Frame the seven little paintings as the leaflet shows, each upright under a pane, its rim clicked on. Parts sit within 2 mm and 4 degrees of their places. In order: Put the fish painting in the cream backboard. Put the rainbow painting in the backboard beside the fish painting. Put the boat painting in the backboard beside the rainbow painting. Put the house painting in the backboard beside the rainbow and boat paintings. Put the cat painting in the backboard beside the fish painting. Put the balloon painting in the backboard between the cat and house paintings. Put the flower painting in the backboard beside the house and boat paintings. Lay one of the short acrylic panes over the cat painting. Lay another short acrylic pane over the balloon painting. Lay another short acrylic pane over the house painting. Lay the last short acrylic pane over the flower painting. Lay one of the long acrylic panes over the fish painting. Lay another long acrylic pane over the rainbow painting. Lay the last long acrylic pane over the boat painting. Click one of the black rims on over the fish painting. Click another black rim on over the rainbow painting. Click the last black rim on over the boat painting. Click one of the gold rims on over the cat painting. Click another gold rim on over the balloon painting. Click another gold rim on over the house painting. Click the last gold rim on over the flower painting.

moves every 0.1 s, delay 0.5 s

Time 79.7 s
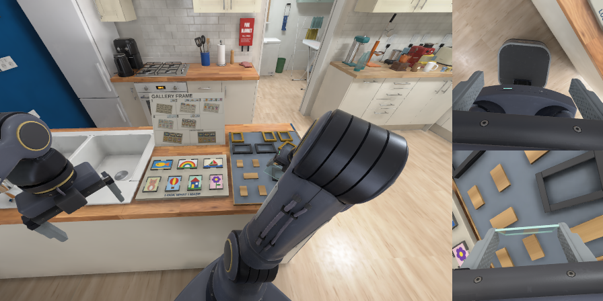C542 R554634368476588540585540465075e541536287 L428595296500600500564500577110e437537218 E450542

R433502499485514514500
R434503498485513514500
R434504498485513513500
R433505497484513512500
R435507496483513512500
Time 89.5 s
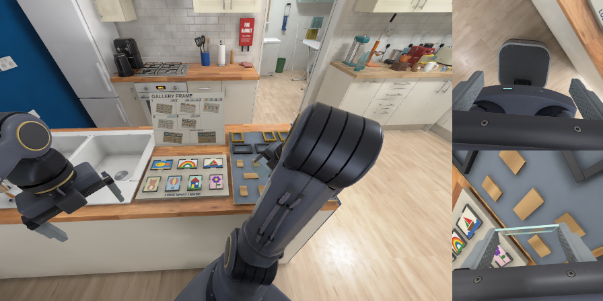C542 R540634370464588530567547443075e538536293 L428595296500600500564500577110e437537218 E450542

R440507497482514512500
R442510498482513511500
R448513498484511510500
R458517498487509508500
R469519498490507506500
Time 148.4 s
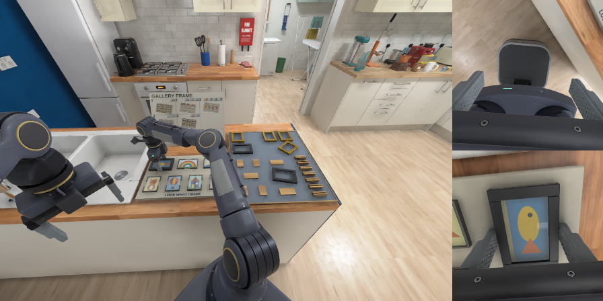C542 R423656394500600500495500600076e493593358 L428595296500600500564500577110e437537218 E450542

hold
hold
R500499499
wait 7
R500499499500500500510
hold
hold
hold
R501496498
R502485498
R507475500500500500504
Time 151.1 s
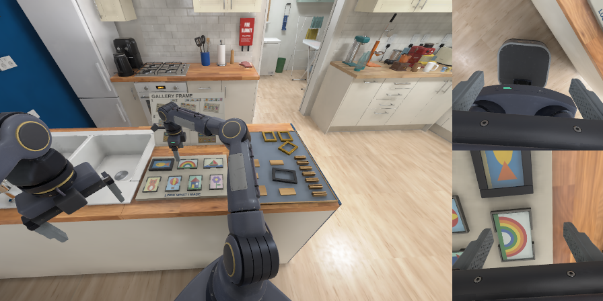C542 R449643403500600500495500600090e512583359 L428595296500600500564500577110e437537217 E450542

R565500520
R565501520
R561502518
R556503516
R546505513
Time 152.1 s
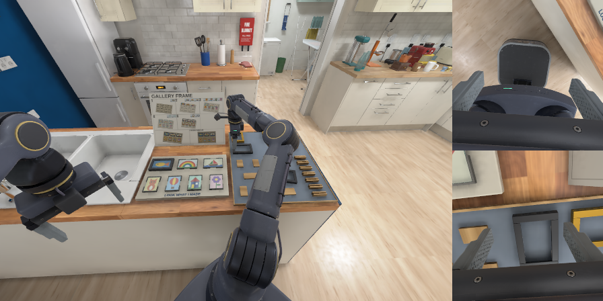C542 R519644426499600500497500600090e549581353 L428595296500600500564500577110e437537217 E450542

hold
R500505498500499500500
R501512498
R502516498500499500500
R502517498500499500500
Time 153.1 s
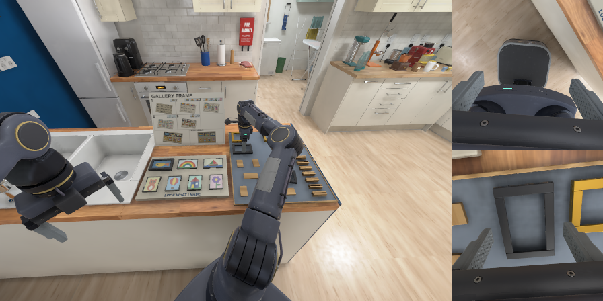C542 R527653428500600500496500600090e552586354 L428595296500600500564500577110e437537217 E450542

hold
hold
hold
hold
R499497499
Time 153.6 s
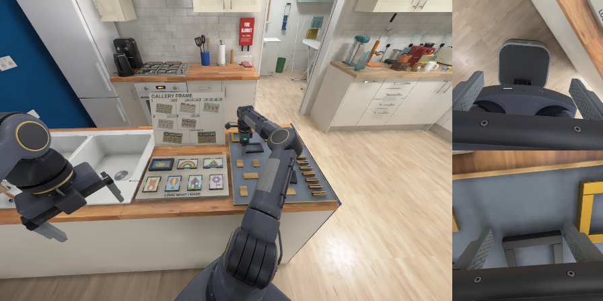C542 R527659428500600500495500600090e553588355 L428595295500600500564500577110e437537217 E450542

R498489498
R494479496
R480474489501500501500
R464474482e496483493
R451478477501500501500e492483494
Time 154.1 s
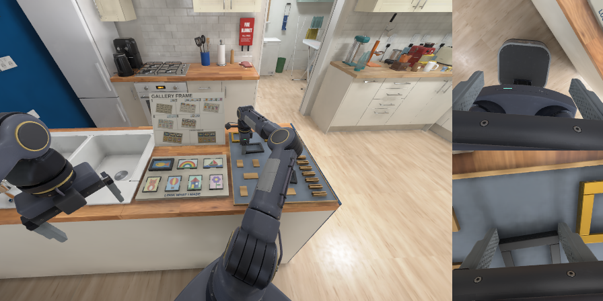C542 R527659428500600500495500600076e553588355 L428595295500600500564500577110e437537217 E450542

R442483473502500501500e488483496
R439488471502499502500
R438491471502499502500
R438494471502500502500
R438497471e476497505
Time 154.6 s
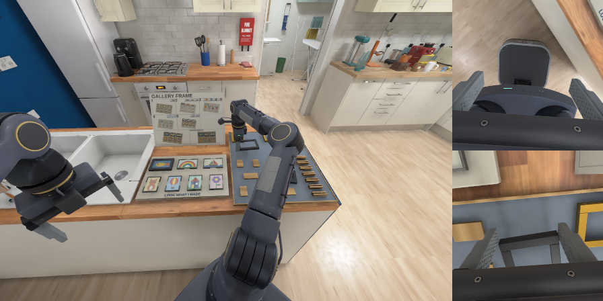C542 R516648423499600501496499600076e552582352 L428595295500600500564500577110e437537217 E450542

R440500471501500501500e475502508
R445503474502500502500
R452507477
R465510482501500501500
R479512489
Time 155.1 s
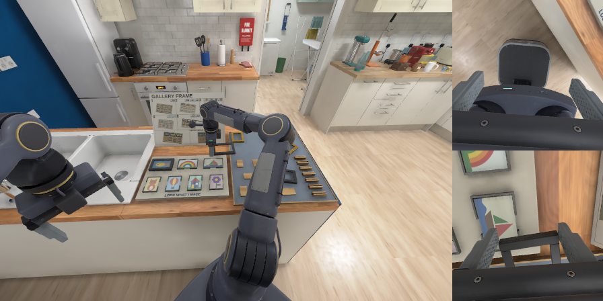C542 R482643407496600505495495600076e543574351 L428595296500600500564500577110e437537217 E450542

R491512495
R497508497
hold
R500499499
hold
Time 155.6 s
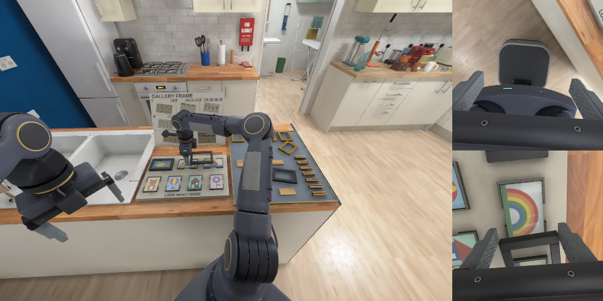C542 R456648395494600508495492600076e528575355 L428595296500600500564500577110e437537218 E450542

R499499499
R493499499498501500500
R486498499496502500500
R482498499496502500500
R481498499495503500500
R482498500495503500500e479515507
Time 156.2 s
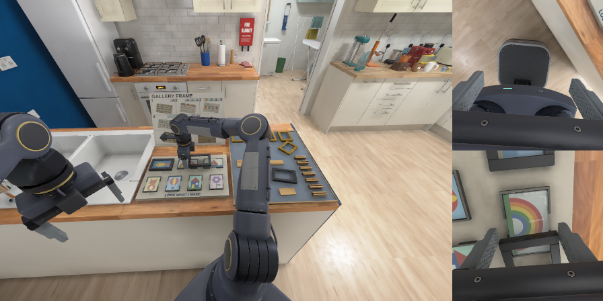C542 R455651395494600507495492600076e527576356 L428595296500600500564500577110e437537217 E450542

R482498500495503500500e479516507
R483498499495502500500
R485498499496502499500
R492499499
hold
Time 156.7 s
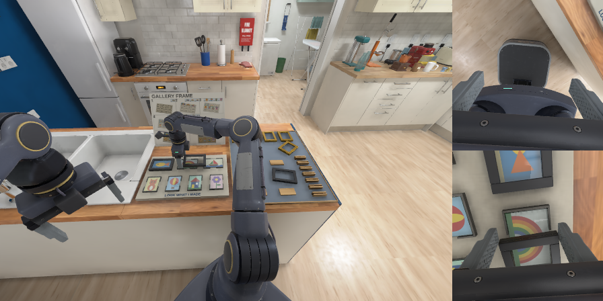C542 R448650395494600501499499600076e520580358 L428595296500600500564500577110e437537217 E450542

hold
R501502498
R500505498
R500506498
R500504498
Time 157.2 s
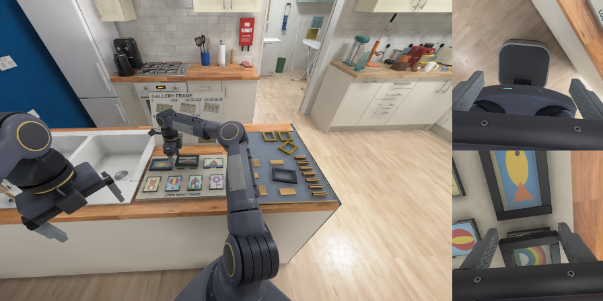C542 R440650395495600493503507600076e511586360 L428595296500600500564500577110e437537217 E450542

R499502498
R498501497
R499502497501500499500
R500503498502500498514
hold
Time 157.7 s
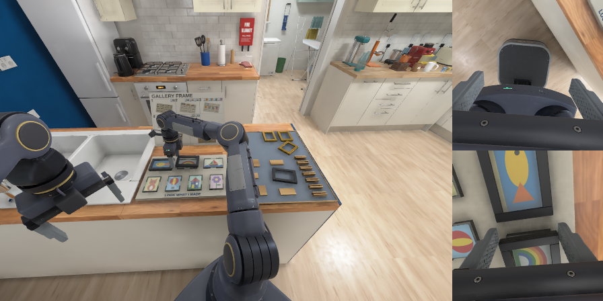C542 R440652395495600493503507600076e511587361 L428595296500600500564500577110e437537217 E450542

hold
hold
hold
hold
R501499499
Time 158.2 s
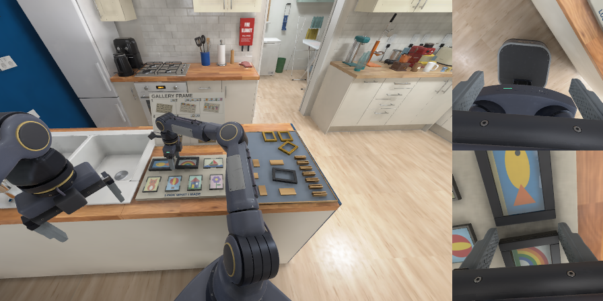C542 R439654395497600494503506600076e510587361 L428595296500600500564500577110e437537217 E450542

R505496499501500500500
R510492499501499499500
R517493499502497499500
R522496499502496499500
R524498499502496499500
R523499499503496499500
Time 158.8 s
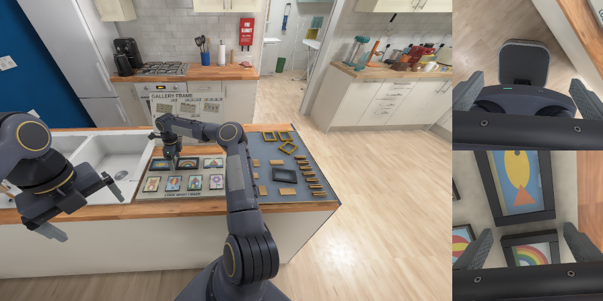C542 R440654395497600495503505600090e510587361 L428595296500600500564500577110e437537217 E450542

R519499500502497499500
R514499499501498499500
R507499499
hold
hold
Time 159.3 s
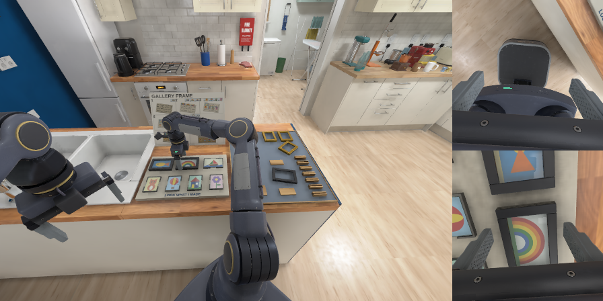C542 R450652395499600498497502600090e518582359 L428595296500600500564500577110e437537217 E450542

hold
R500505498500500500496
R500510499
R500509499e500508504
R500505499
hold
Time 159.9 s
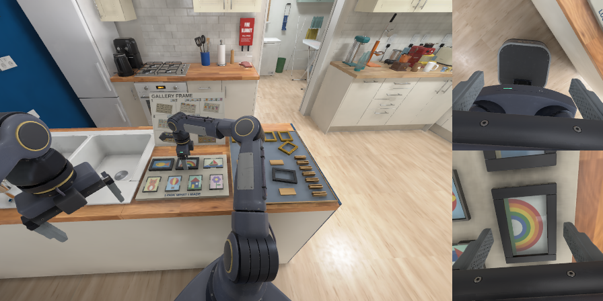C542 R455652395500600500495500600090e523580358 L428595296500600500564500577110e437537217 E450542

R500500498
R500499498501500500478
hold
hold
hold
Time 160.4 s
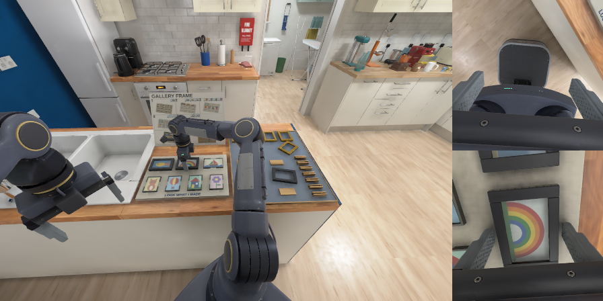C542 R455656396500600500495500600086e523582359 L428595296500600500564500577110e437537217 E450542

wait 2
R500500499
R500501499
R500503499
R500505499
R500508499
R500510499
R501512499
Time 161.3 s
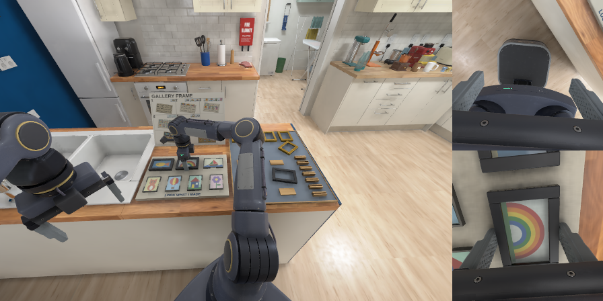C542 R455656396500600500495500600076e523582359 L428595296500600500564500577110e437537218 E450542

R501514499
R500499499
hold
hold
hold
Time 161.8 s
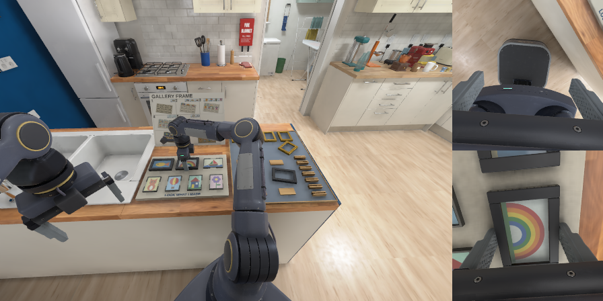C542 R455657396500600500495500600076e522582360 L428595296500600500564500577110e437537218 E450542

hold
hold
R500498499
hold
R500497498
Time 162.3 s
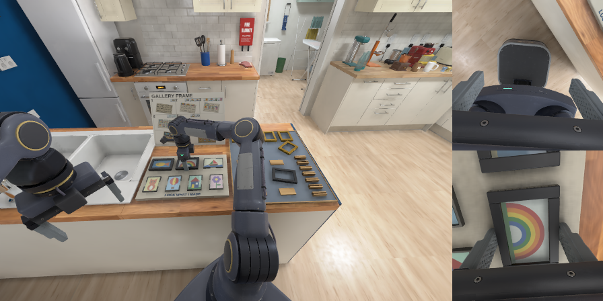C542 R455656396500600500495500600076e523582359 L428595296500600500564500577110e437537218 E450542

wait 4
R500497499500500500510
hold
hold
hold
R501498498
R501489498
R505478498500500500504
R521475495500501500500
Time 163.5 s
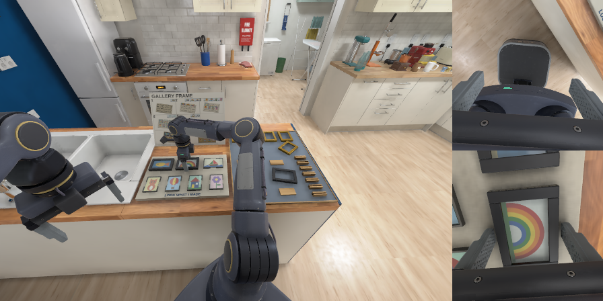C542 R455656396500600500495500600086e523582359 L428595295500600500564500577110e437537217 E450542

R541479493500502500500
R555484491500503500500e543478479
R562489490500503500500e545478474
R564493490500503500500e541477469
R564495489500504500500e535477466
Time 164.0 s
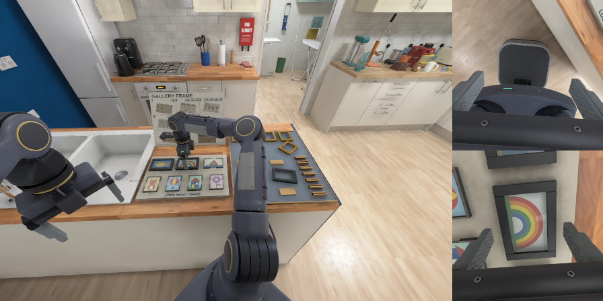C542 R457650395500600500495500600090e524579358 L428595296500600500564500577110e437537217 E450542

R565496489500504499500e529477463
R566496489500503499500e524478461
R565497490499503500500
R566498490499504500500
R565499489500504500500
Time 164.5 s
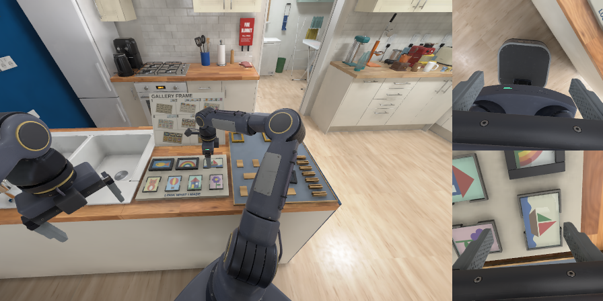C542 R488643391499600501500499600090e545566344 L428595296500600500564500577110e437537218 E450542

R566500489500503499500
R566500489500503499500
R565501490500504500500e497490484
R562502490500504500500e491492492
R556503490500503500500e492495498
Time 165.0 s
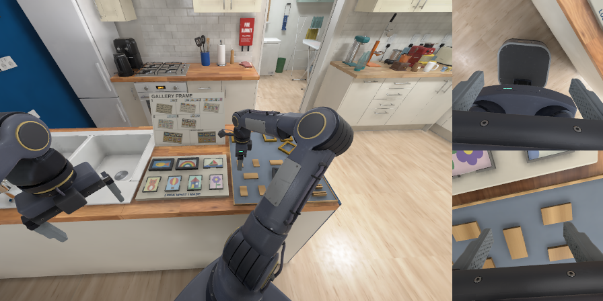C542 R528642386500600500508500600090e557552320 L428595296500600500564500577110e437537218 E450542

R549504492500502499500e496499502
R539505493500502499500e500502504
R527507495e502503505
R515507496
R507504498
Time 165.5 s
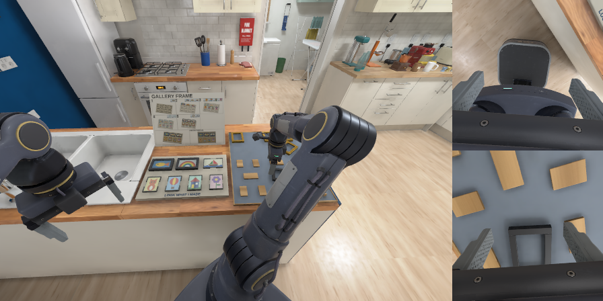C542 R559644382499600500514500599090e556548313 L428595296500600500564500577110e437537218 E450542

hold
hold
hold
R499505498
R499512498
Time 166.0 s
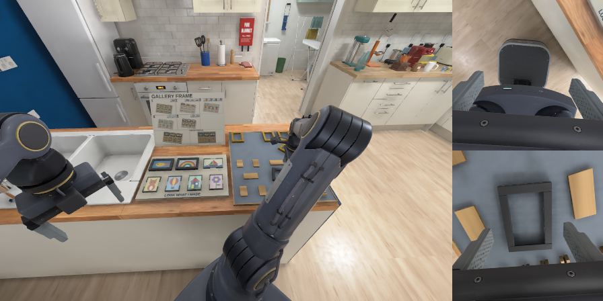C542 R575648379500600500516500599090e556549315 L428595296500600500564500577110e437537218 E450542

R500516499
R500517499
R500516498
R500513498
R500508499
R500505499500501500474
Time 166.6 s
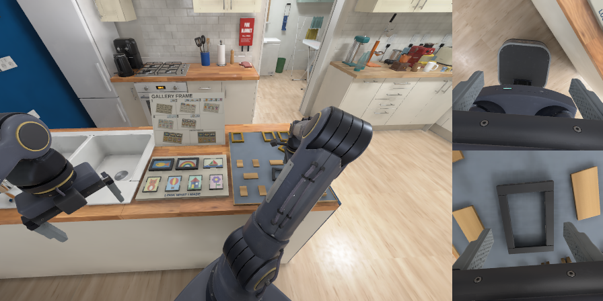C542 R575650379500600500516500599090e557550315 L428595296500600500564500577110e437537218 E450542

hold
hold
hold
hold
hold
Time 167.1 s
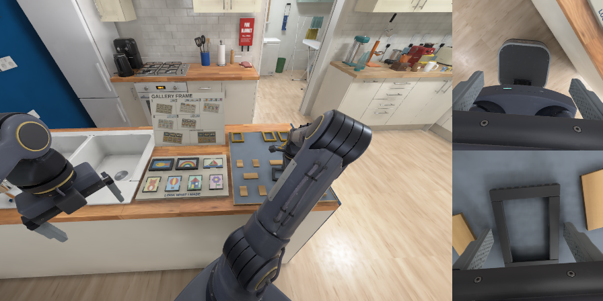C542 R575659379500600500516500599090e561553318 L428595296500600500564500577110e437537218 E450542

R500497499
R498489499
R494480500501499500500
R481475503501498501500
R465474506501497501500
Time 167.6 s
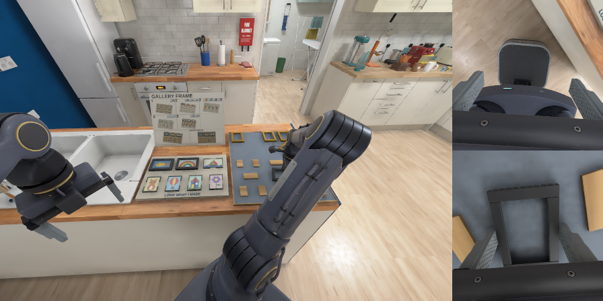C542 R575659379500600500517500599076e561553318 L428595296500600500564500577110e437537218 E450542

R451477509501497501500
R442482511501496501500
R438487512501495501500
R436490512502495502500
R436494512502496502500e500506511
